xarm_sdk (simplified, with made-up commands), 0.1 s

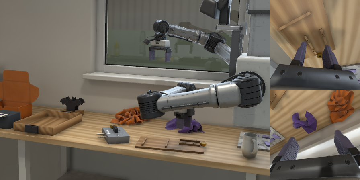R 528 -347 389, 1 0 -100, 93 -36 1, 94. L 328 -96 99, 1 0 -100, -46 -89 0, 44. Base. Camera -8 1671 577, 31 -93 -17, -95 -32 3
right.set_servo_cartesian([528.0, -346.7, 389.0, 179.7, -0.4, 68.7])
right.set_gripper_position(850)
left.set_servo_cartesian([327.8, -95.8, 99.4, 180.0, -0.3, -27.2])
left.set_gripper_position(397)
base.move(0.0, 0.0, 0.0)

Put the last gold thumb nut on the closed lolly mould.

right.set_servo_cartesian([527.9, -346.6, 388.8, 179.7, -0.4, 68.7])
left.set_servo_cartesian([282.2, -93.0, 89.4, 180.0, 0.4, -0.7])
base.move(0.1, 0.0, 0.0)
